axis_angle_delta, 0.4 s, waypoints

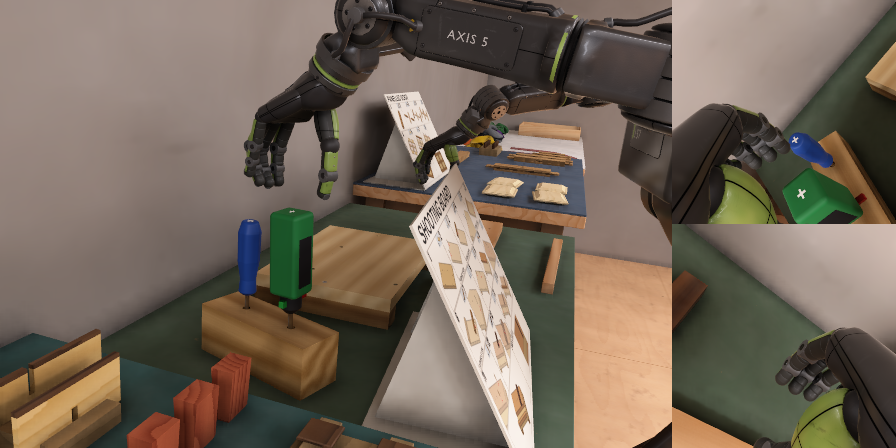R 437 -399 145, 0 -1 -100, 98 -22 1, 47, tips 15 15 124, 21 78 125, 4 78 125, -12 78 122, -28 80 109. L 589 359 263, 0 0 -100, -89 46 0, 64, tips 15 -7 124, 21 -86 126, 4 -87 125, -12 -87 121, -28 -89 109. Base. Camera 414 1060 408, 17 -95 -26, -98 -19 7

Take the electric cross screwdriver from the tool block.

right position: 0.0 0.0 0.0; rotation: 0.09 -0.28 0.96 0.4; gripper: 4.8; thumb: 0.0 0.0 0.0; index: 0.0 0.0 0.0; middle: 0.0 0.0 0.0; ring: 0.0 0.0 0.0; little: 0.0 0.0 0.1
left position: 0.0 -0.1 -0.5; rotation: -0.30 0.03 0.95 1.6; gripper: 6.4; thumb: 0.0 0.0 0.0; index: 0.0 0.0 0.0; middle: 0.0 0.0 0.0; ring: 0.0 0.0 0.0; little: 0.0 0.0 0.0
base: 0.1 -0.1 0.0
